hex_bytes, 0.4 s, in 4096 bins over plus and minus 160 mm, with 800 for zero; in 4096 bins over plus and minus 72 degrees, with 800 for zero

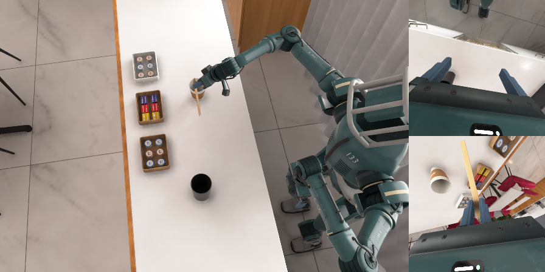R -42 1345 925, -62 77 15, -56 -29 -78, 13. L 306 1286 436, 0 100 0, 16 0 -99, 110. Camera 2515, -1 89 45, 100 1 0

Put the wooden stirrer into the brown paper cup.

4F256E8DB8467E3647FEF800800800800800800000
